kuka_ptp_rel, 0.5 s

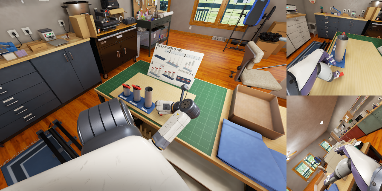R joints -9 23 43 120 -87 47 -145, 472 -401 317, 60 80 3, 78 -60 18, 96, tips 15 -12 123, 21 106 124, 4 106 125, -13 107 122, -28 104 102. L joints 8 -1 10 117 -64 -115 120, 382 449 101, 32 57 -76, 87 -50 -1, 12, tips 15 -27 124, 15 -66 125, 6 -44 74, -10 -40 66, -22 -39 59. Torso joints 771. Base. Head 65 44. Camera 85 74 626, 30 66 -69, 91 -42 0

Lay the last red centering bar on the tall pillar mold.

R: PTP_REL {A1 0.05, A2 0.02, A3 -0.03, A4 -0.12, A5 0.03, A6 0.01, A7 -0.07}
L: PTP_REL {A1 -0.90, A2 0.01, A3 -0.80, A4 -2.93, A5 1.51, A6 0.34, A7 4.74}
